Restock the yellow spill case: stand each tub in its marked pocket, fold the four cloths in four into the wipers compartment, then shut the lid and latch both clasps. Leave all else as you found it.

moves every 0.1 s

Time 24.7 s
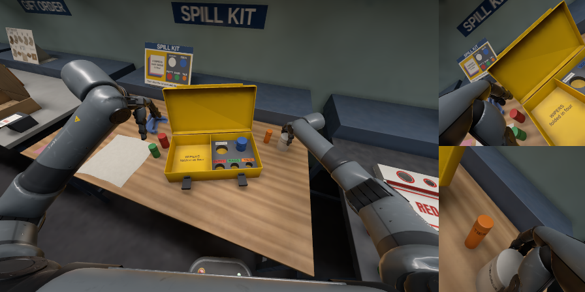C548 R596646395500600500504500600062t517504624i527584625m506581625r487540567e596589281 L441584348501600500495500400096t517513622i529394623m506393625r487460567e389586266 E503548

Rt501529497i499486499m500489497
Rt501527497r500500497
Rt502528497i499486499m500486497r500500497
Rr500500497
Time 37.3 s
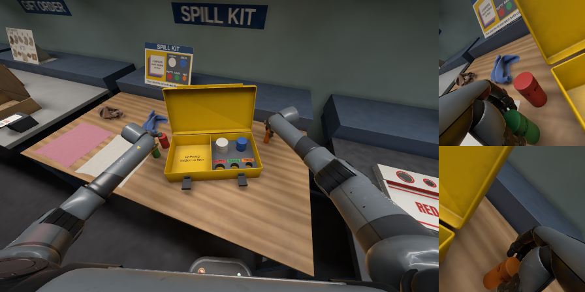C548 R575647407501600501505499600045t517515624i526576625m506576625r487540567e579585294 L411649378500600500538500407042t517484624i526425625m506426625r487459567e401601267 E503548

Rt500504500i500495500m500495500 Lt500495500i499506500m500505500
Rt500504500i500495500m500495500 Lt500499500i500502500m500501500
Rt500505500i500495500m500495500 Lt501490498i500505498m500504498r500500499
Rt500505500i500495500m500495500 Lt501481496i499509498m500507497r500500497
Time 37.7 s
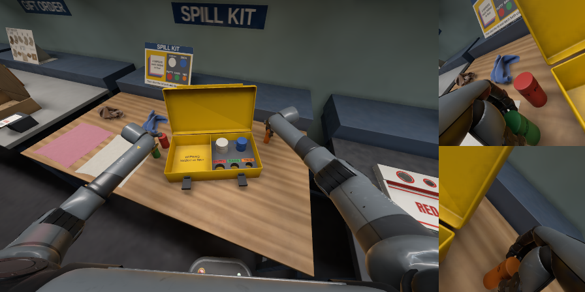C548 R575647407501600501505499600033t517520624i526569625m506569625r487540567e579585294 L411649378500600500538500407036t517482624i526429625m506430625r487459566e401601267 E503548

Rt500505500i500495500m500495500 Lt502475494i499512497m500510496
Rt499500500i500499500m500494500 Lr500500497
Rm500494500 Lt502476494i499514497m500512496r500500497
Rt501511498i500495499m500497498r500500499 Lr500500497
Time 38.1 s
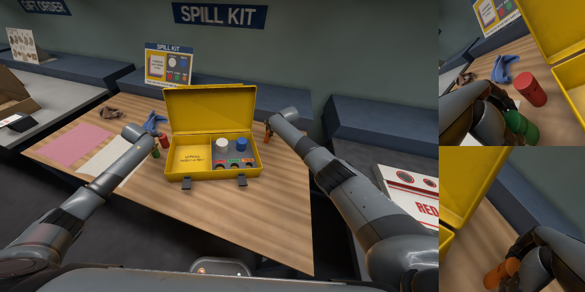C548 R575646407501600501505499600029t516520624i525567625m506564625r487540567e579585294 L411649378500600500538500407034t516480624i526430625m506430624r487459562e401601267 E503548

Rt502521495i499490497m500495496r500500497 Lr500500497
Rt502521495m500494497
Ri499490497m500492497r500500497 Lt503475494r500499497
Rr500500497
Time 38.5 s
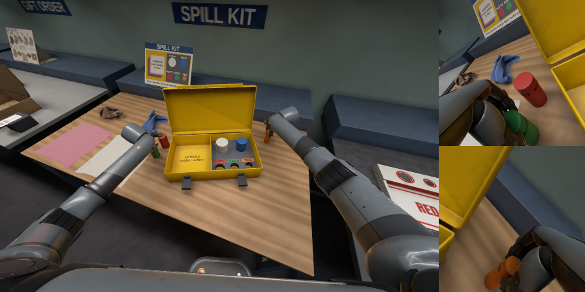C548 R575647407501600501505499600026t516523623i525567625m506564624r487540564e579585293 L411649378500600500538500407034t516481624i526430625m506430624r487459559e401601267 E503548

Ri499489497r500500497
Rt502519495r500500497 Lr500499499
R500499500t502520495r500500497 L500499500
R500495500t503521495m500491497 L500496500
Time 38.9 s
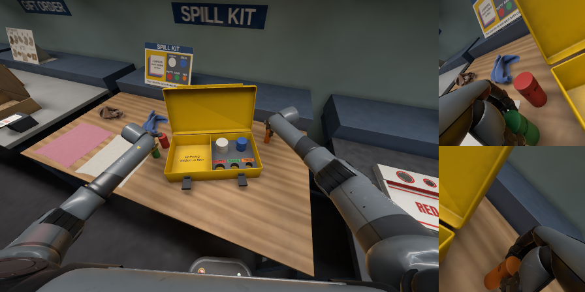C548 R575647407501600501505499600026t516523623i525566625m506564624r487540560e579585293 L411649378500600500538500407034t516481624i526430625m506430624r487458557e401601267 E503548

R500488500i499488497r500501497 L500493500
R500480499 L500489500
R499474498t503522494e514493498 L500485499e494494502
R499467495i499487496m500490496r500501499 L500481499
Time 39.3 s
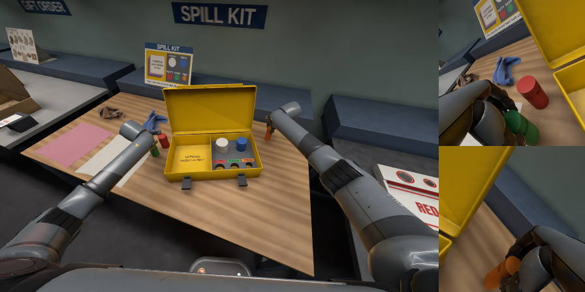C548 R574639407501600501505499600026t517523624i525567625m506564625r487541557e584584293 L411645378500600500538500407034t516481624i526430625m506430624r486458557e400600267 E503548

R497462489500499500500t503524493 L500477499
R495466476t503525493i499486496m500489496r500501499 L501473499
R493472463499498500500 L503470498500501500500
R491476457499497500500 L509470494500503500500
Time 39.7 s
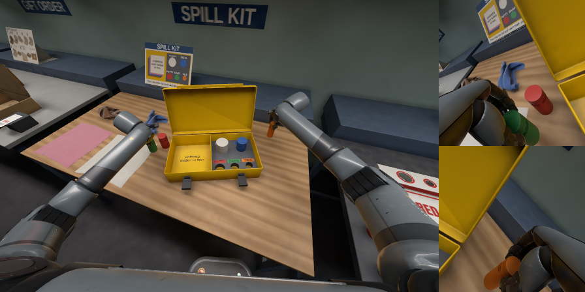C548 R572625397501600501504499600025t517523624i525566625m506564625r486543556e596585285 L412634378500600500537500407034t516481624i526430625m506430624r486458557e398597268 E503548

R490478456 L514471489500504501500
R486481456499498501500 L520478485499506501500
R480484457499497501500e520502477 L524484483499507500500
R473489460499497500500 L526487482500508499500
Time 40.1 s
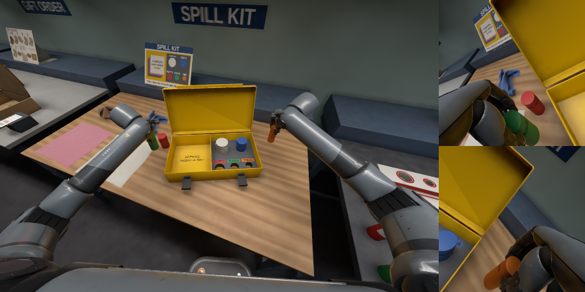C548 R566616379500600502500498600025t517523624i525566625m506564625r486543556e606587274 L420624372500600500529500404034t516481624i526430625m506430624r486458557e396596266 E503548

R467494464499497500500 L527489481500508500500
R462497468499497500500 L528490480499508500500e496499494
R459501471499497500500 L527490481499508500500e496498496
R461509474499497500500 L525491483500508500500
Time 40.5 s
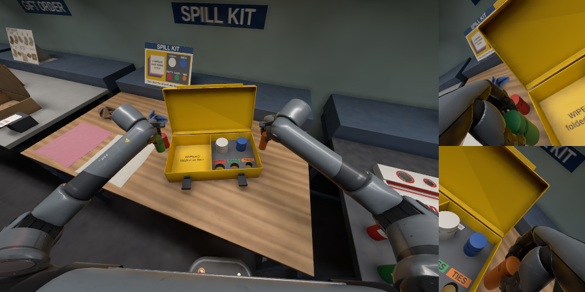C548 R551614364501600501496499600025t517523624i525566625m506564625r486543556e607590270 L432619364500600500518500402034t516481624i526430625m506430624r486458557e394596263 E503548

R465518477499497501500 L524492484500507500500
R476529484 L521492485499506500500
R488536492 L519493487499506499500
R497535497 L516494490500505499500
